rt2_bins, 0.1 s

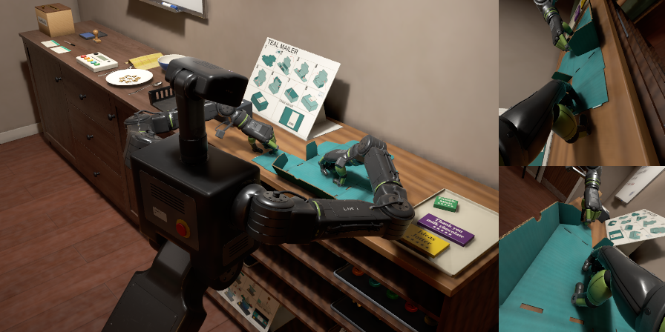R 547 -35 3, 6 20 -98, 18 96 21, 16, tips 17 24 106, 18 65 108, 6 43 75, -9 40 66, -21 39 60. L 548 233 -1, 37 -5 -93, -23 96 -14, 12, tips 17 -28 105, 17 -67 108, 6 -43 74, -10 -40 66, -22 -39 59. Base. Camera -675 -811 878, 64 59 -50, 67 -74 -1

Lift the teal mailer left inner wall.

0 128 128 128 128 128 128 203 128 128 128 128 128 128 128 128 128 128 128 128 128 128 128 128 124 129 128 128 128 220 128 128 128 128 128 128 128 128 128 128 128 128 128 128 128 128 128 128
